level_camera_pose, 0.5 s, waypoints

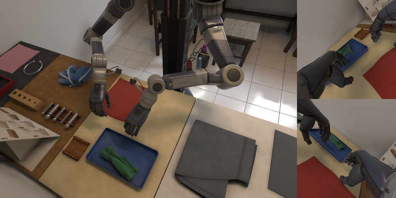R -276 730 476, 8 96 -26, -19 -24 -95, 46, tips 15 16 124, 21 77 126, 4 77 125, -13 77 122, -28 79 109. L -135 735 385, -16 99 -3, 63 12 76, 45, tips 15 -17 124, 21 -77 125, 4 -77 125, -12 -78 122, -28 -79 109. Base. Camera 800, -7 81 59, 100 9 0
R431682369508596474481476405046t500500500i500500500m500500500r500500500l500500500 L466684346484599497563512576045t500500500i500500500m500500500r500500500l500500500 B500500500

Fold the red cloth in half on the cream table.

R431685406509599494469497405045 L468684386491599505562502579045
